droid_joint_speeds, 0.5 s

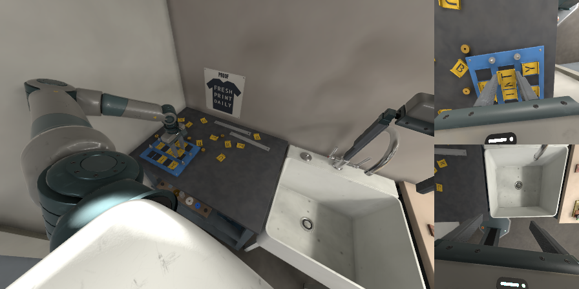R joints 115 36 -93 115 -67 92 -101, 504 -138 416, 0 0 -100, 0 -100 0, 128. L joints 60 88 -90 114 -104 63 -50, 387 550 62, 0 0 -100, -98 -18 0, 48. Torso joints 866. Base. Head 39 48. Camera 116 51 709, 52 42 -75, 63 -78 0

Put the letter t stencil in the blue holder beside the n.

[0.00, 0.00, 0.00, 0.00, 0.00, 0.00, 0.00, 0.00, -0.08, -0.07, -0.05, -0.06, -0.08, -0.11, 0.05, 0.66, 0.000, 0.000, 0.000, 0.000, 0.00, 0.00]
